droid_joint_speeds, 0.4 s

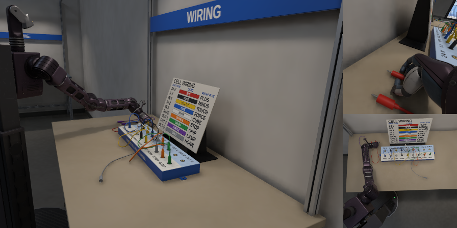R joints 44 8 37 47 -62 -65 112, 554 -492 -2, 43 -29 -85, -55 -84 0, 12, tips 15 22 90, 14 57 91, 5 37 62, -8 34 55, -18 33 50. Torso joints 691. Base. Camera -818 -1207 481, 89 38 -25, 40 -92 3

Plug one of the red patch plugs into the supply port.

[0.00, 0.00, 0.00, 0.00, 0.00, 0.00, 0.00, 0.92, -0.001, 0.009, 0.001, 0.001, -0.009, 0.002, 0.000, 0.000, 0.000, 0.000, 0.000, 0.000, 0.000, 0.000, 0.000, 0.000, 0.000, 0.000, 0.000]
